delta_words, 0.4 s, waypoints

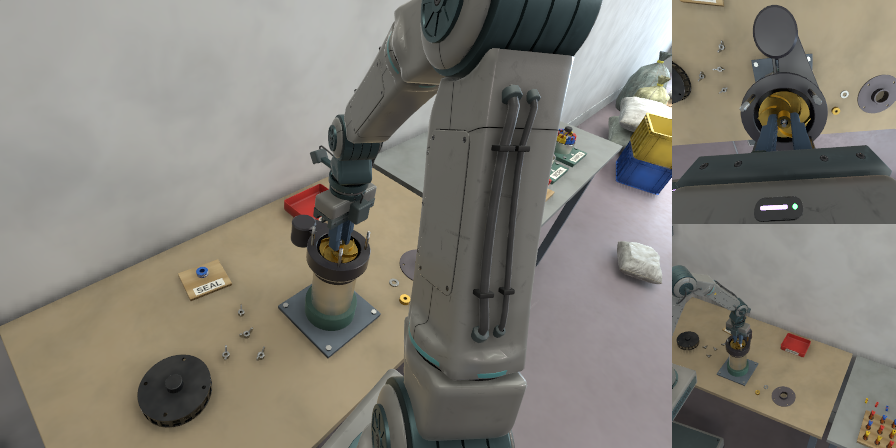R 59 520 557, 0 100 0, 72 0 69, 18. Base. Camera 1529, 7 65 76, 100 -10 0

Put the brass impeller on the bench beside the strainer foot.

R left 5 up 57 near 2 tipaway 0 close 18 B500500500
